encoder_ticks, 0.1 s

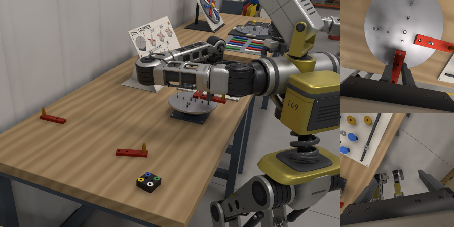R joints 113 51 -96 116 -72 94 -115, 378 -189 162, 0 0 -100, 0 -100 0, 110. L joints 83 51 -74 135 -85 101 -51, 300 162 93, -1 0 -100, 71 -70 0, 24. Torso joints 334. Base. Camera -810 827 662, 81 -36 -45, -38 -92 5
3331,2626,952,3364,1227,3118,736,110,2990,2629,1207,3584,1079,3192,1470,24,334,0,0,2048

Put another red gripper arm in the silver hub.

3331,2626,952,3364,1227,3118,736,110,2982,2630,1202,3586,1067,3187,1469,0,334,0,0,2048
